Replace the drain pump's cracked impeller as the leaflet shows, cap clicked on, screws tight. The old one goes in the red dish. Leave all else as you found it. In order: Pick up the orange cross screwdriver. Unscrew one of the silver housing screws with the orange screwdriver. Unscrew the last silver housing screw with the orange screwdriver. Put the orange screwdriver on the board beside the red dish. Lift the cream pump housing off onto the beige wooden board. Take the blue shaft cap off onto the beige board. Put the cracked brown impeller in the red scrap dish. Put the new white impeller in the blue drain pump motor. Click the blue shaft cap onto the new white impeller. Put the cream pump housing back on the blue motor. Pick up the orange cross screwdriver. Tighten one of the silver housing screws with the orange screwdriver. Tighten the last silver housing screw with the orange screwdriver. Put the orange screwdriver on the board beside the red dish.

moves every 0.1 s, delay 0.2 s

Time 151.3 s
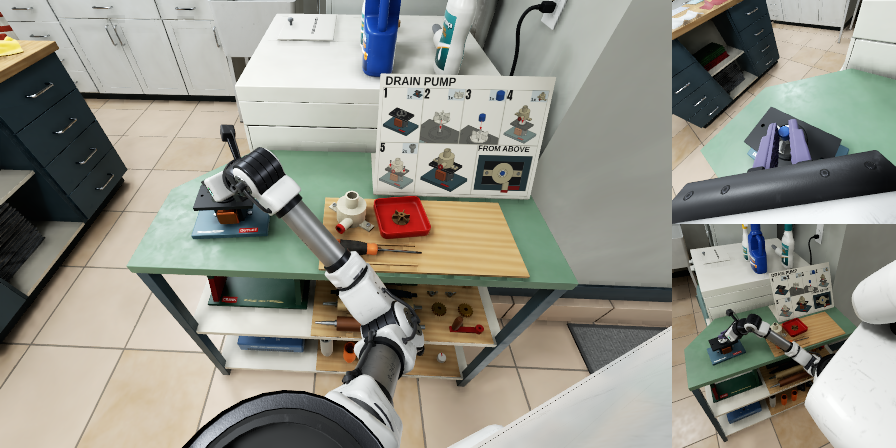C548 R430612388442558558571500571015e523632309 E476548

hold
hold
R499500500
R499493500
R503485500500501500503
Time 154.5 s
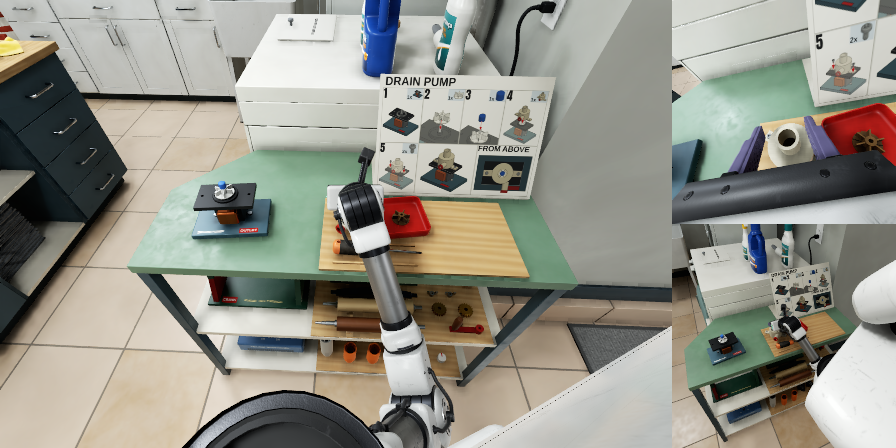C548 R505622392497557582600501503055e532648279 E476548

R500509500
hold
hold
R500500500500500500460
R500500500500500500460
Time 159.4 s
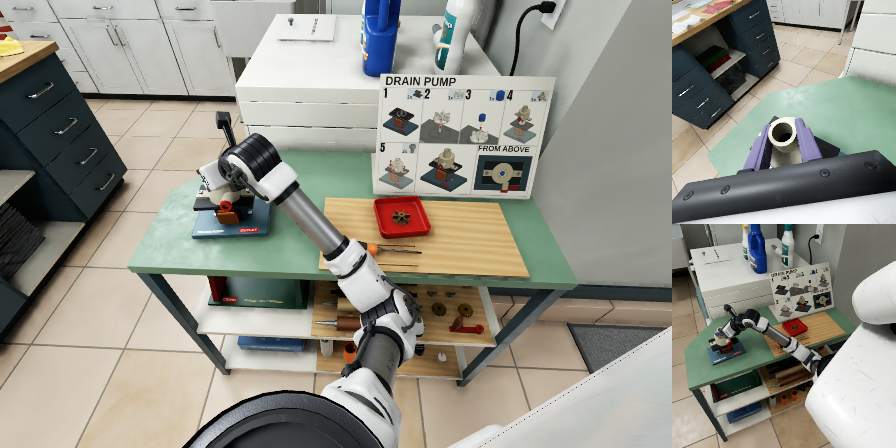C548 R429606390442558558571501571031e522628313 E476548

hold
hold
hold
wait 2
R500500500
R500492500
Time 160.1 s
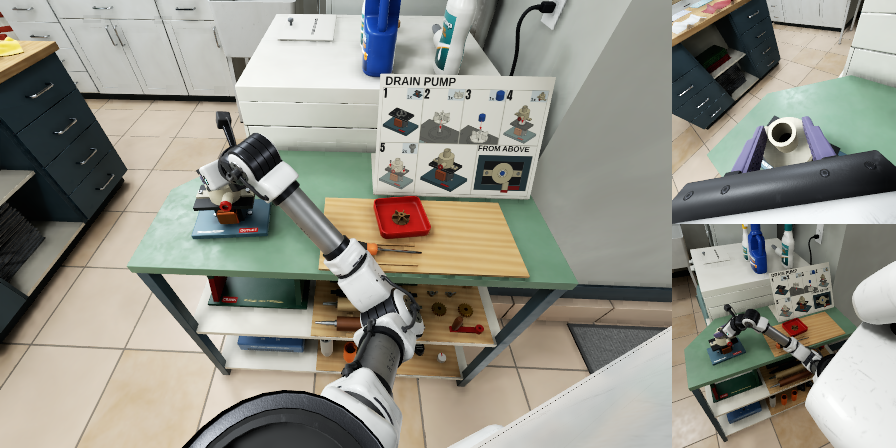C548 R429606390442558557571501571050e522628313 E476548

R501481499500500499500
R507471494498498496500
R515469487494495491500
R525484479490491485500
R533504472487488481503
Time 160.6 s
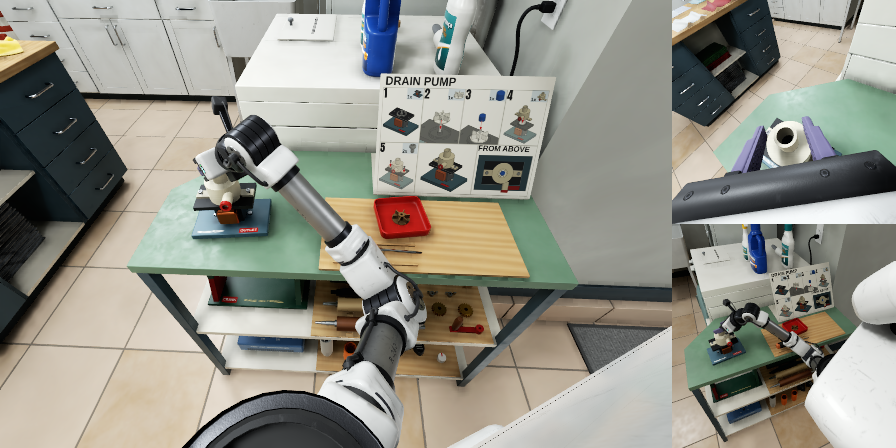C548 R432597387444563553569499573050e525618319 E476548

R538518468485487479500
R540522468485487478500e529470498
R542523470486487477500e537457496
R544524472486488477504e539448494
R545524475486488476500e534444493
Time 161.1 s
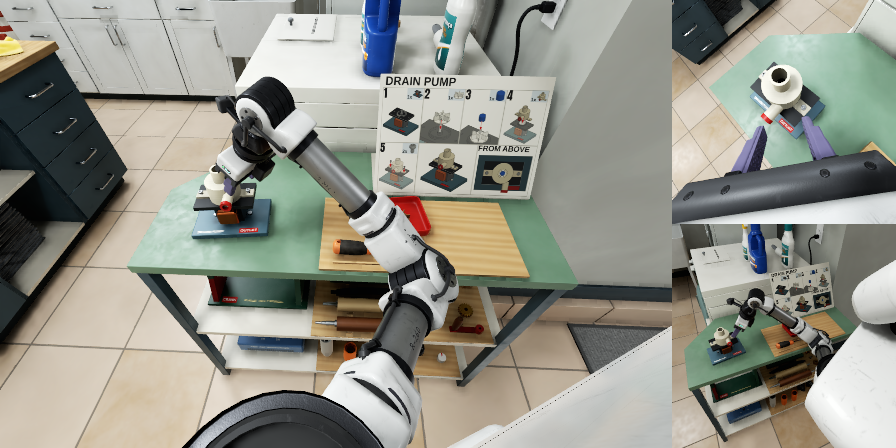C548 R451604372465590526551495586053e538602320 E476548

R546524479487488475500e529439492
R548523483489487475500e521438492
R549523487490488475500
R549523491491488475500e504437494
R549523495492488474500e496431496
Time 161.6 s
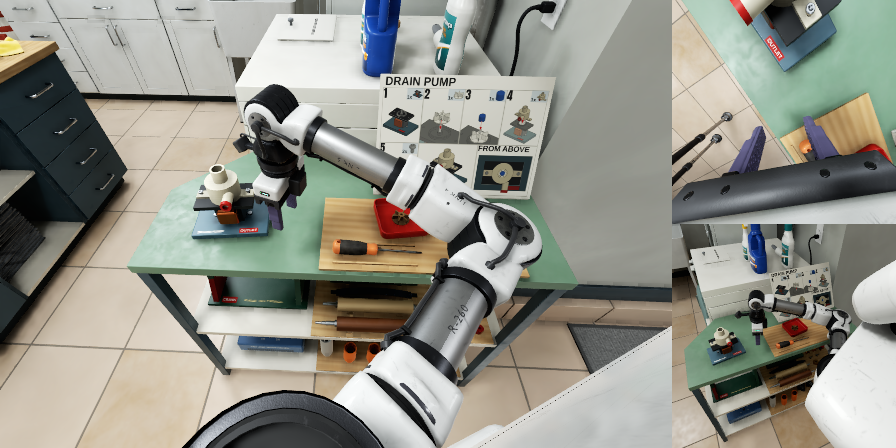C548 R476616362505600503529496596054e551575316 E476548

R551520498494488474500e492448498
R546520499494488476500e488468502
R538516500495490480500e488476503
R527510501497493486500
R514505500499496492500
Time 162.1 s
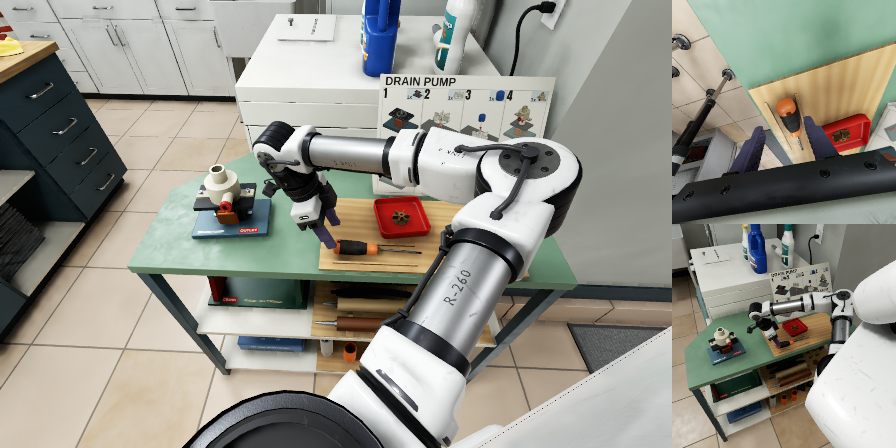C548 R500627361547588497507500600054e547550316 E476548

hold
hold
hold
hold
R504507501
R507513502500500501500
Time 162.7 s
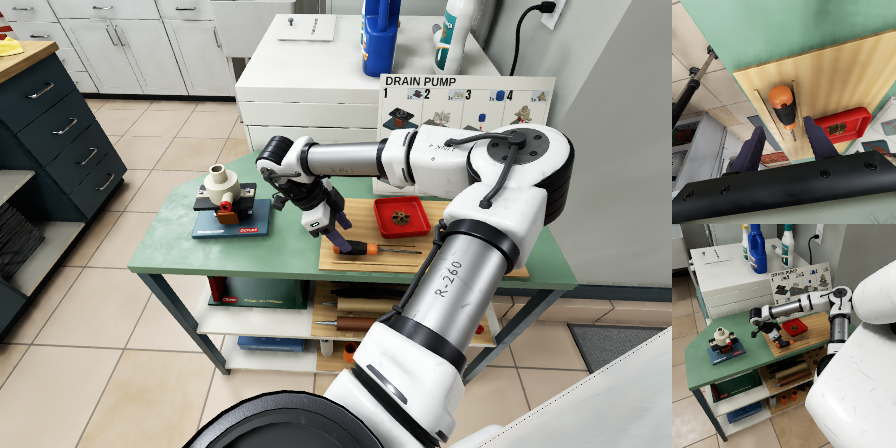C548 R503628361553585498504500600054e545549317 E476548

R507517502
R505518502
R502518501
R500515500
R500509500
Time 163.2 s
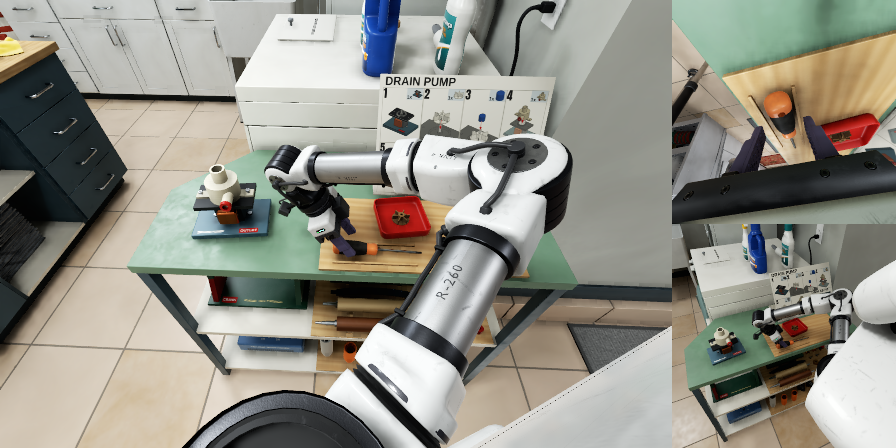C548 R506635362553585498504500600054e547554317 E476548

R500503500
hold
R500500500500500500460
R500500500500500500460
R500500500500500500460
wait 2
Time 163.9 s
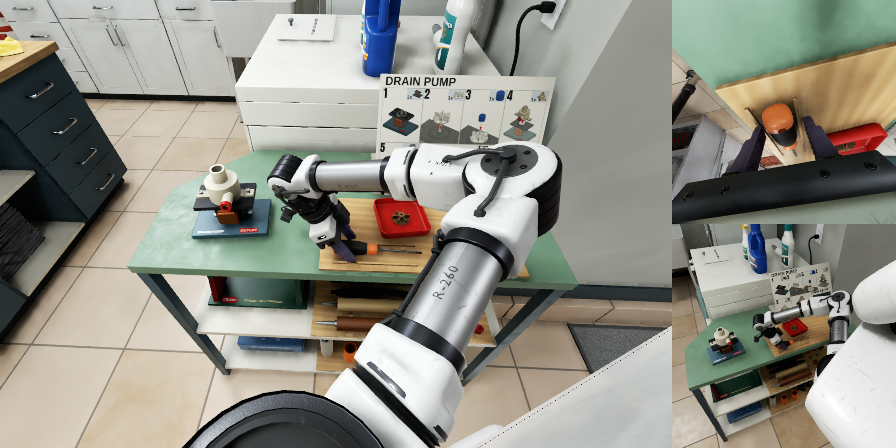C548 R506639362553585498504500600054e546555317 E476548

R500500499500500500460
hold
hold
hold
hold
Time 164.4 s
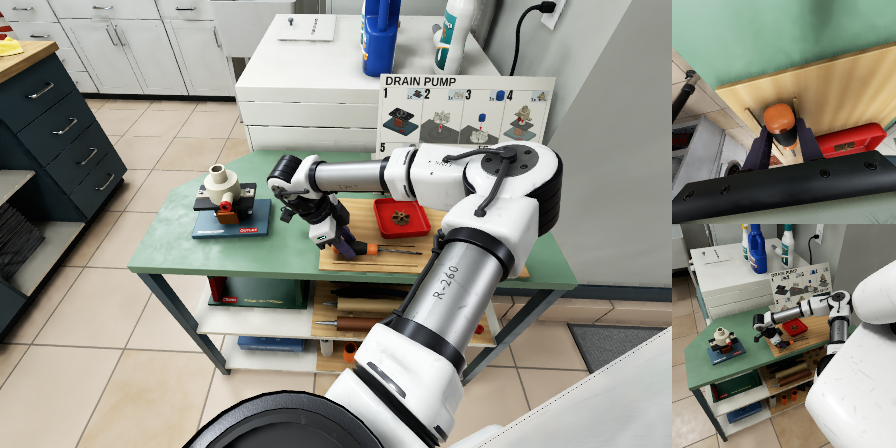C548 R506639362553585498504500600033e547555317 E476548

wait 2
R501490501500501506507
R502480502501501513500
R506469503502502521500
R509464503502503525500
R512462503502503527500
R515464502503503527500
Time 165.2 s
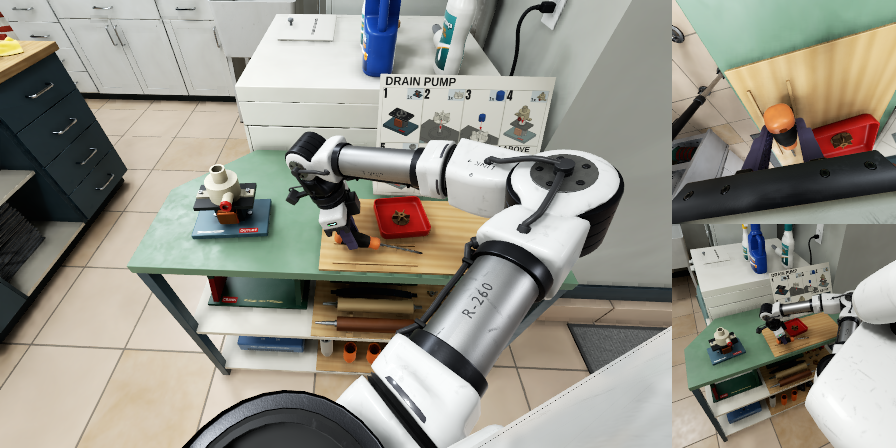C548 R508628363529596499506500600033e558552305 E476548

R520466501503503527500
R523468501504503527500
R525472500504502527500
R528475499504502527500
R531478498504503527500
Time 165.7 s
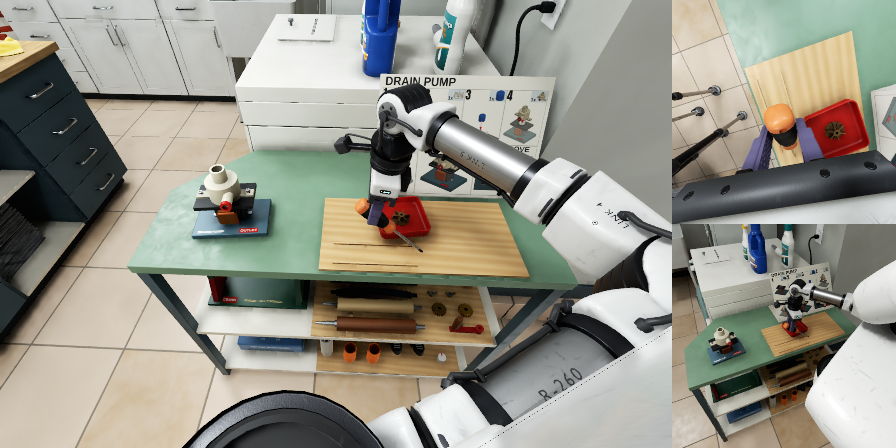C548 R518611364480598503511499599033e574560282 E476548

R533480497504503527500
R534484496504502527500
R535488496504502527500
R535493496504503525500
R533497496504503523500
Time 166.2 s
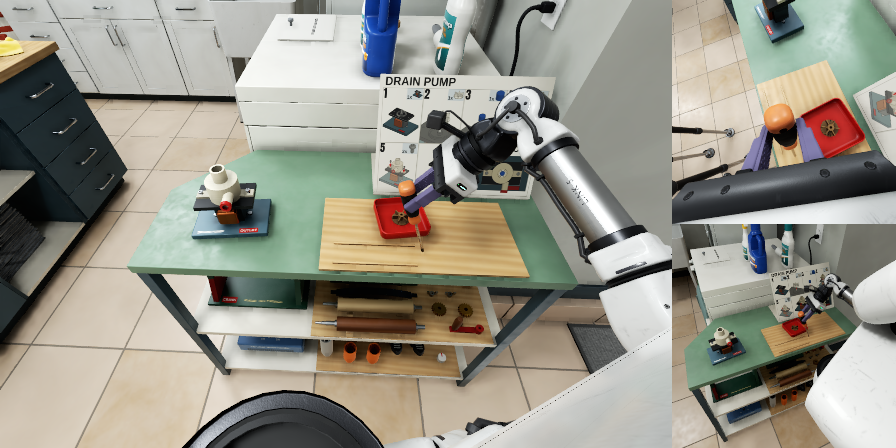C548 R535601362437577511516499599033e579579267 E476548

R529500495504502521500
R526502495504501519500
R523504496503502516500
R520506496503502513500
R517505496502501508500
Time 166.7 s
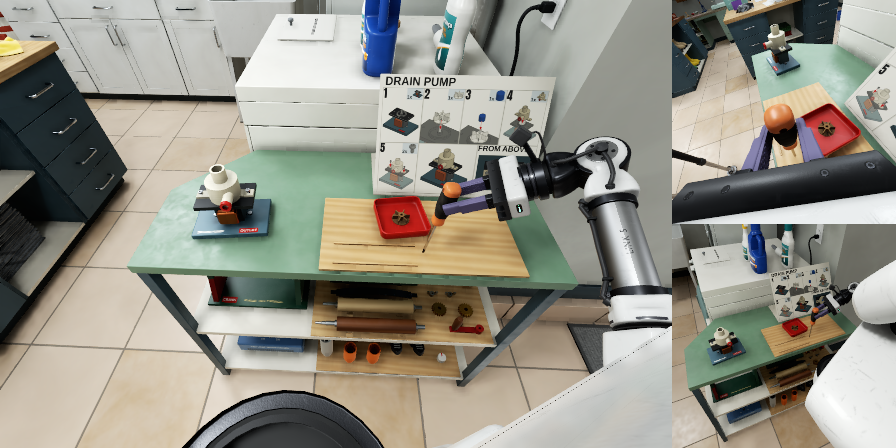C548 R550601360414548518520500598033e578593263 E476548

R517505496
R518506496499500499500
R520508496499500497500
R520510496499500493507
R519511496498500490500
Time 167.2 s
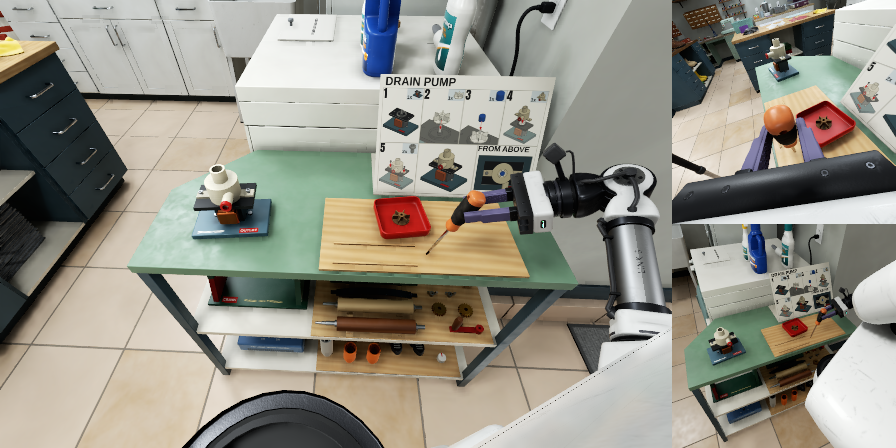C548 R559604358411542519521501598034e577596264 E476548

R519513496497500487500
R520515496497500486500
R519515496497500485500
R517514496497500485507
R513511497497500488500
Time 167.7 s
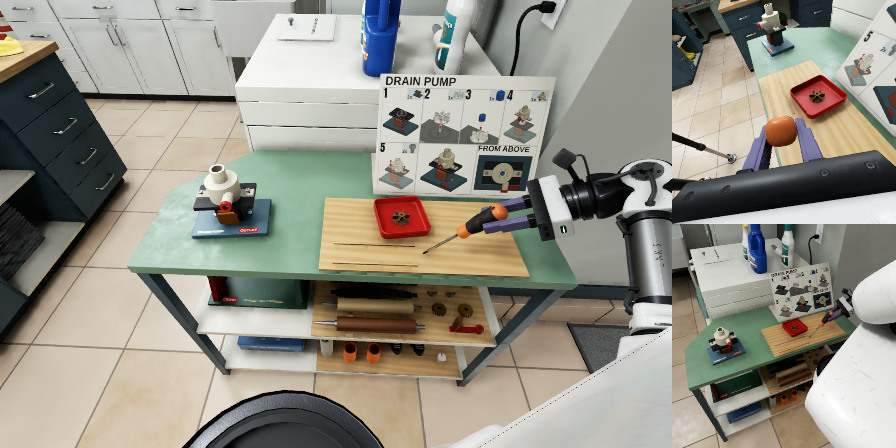C548 R570610356422560517521500598032e579589264 E476548

R509508498498500492500
R504505499499500495500
R501502500
hold
hold
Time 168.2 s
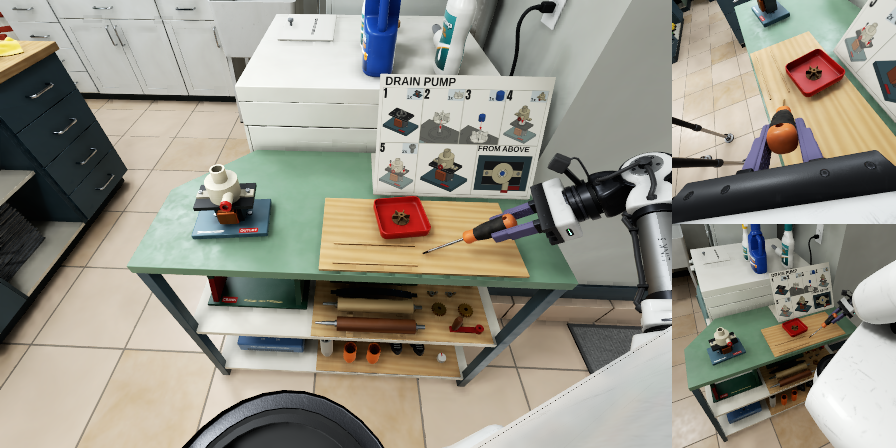C548 R574614355430570515521500598032e579587263 E476548

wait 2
R500491500500500499490
R497481501500499499500
R484474503500492497500
R467474507501484495500e499478518
R455477510501478493500e497469521
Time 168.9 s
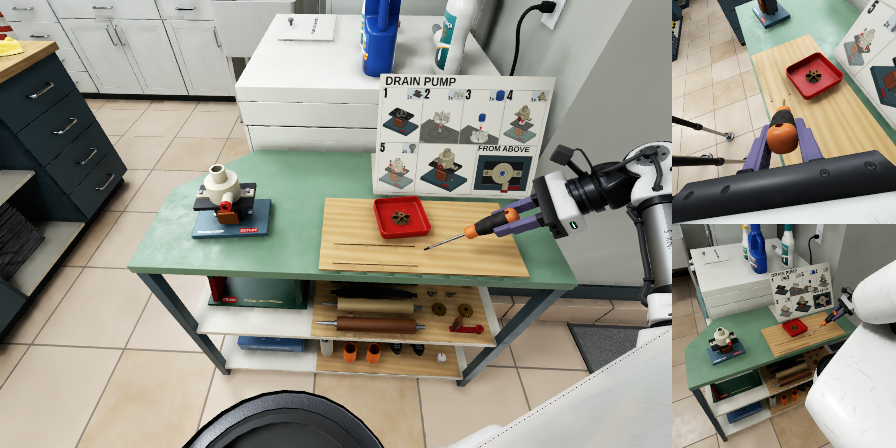C548 R572608355431572512517500599032e579583265 E476548

R449481511501475493500e495468528
R447483512502474492500e491465531
R446483512502474492500e488467532
R447484512503474492500e484463535
R448483513504473493500e480464537
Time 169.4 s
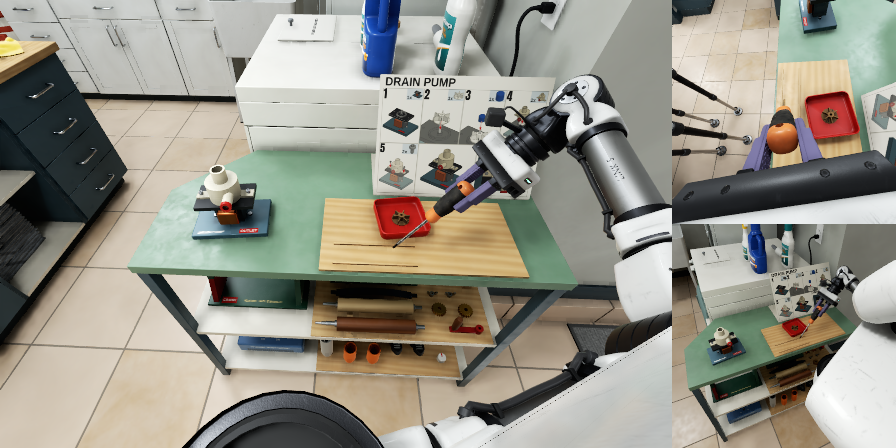C548 R546598361443581486473498596031e576566279 E476548

R448484513504474493500e476464536
R448483514505474493500e474472535
R448483514506474493500e472478535
R448484514507474494500e470484536
R449483515507474495500e468487535
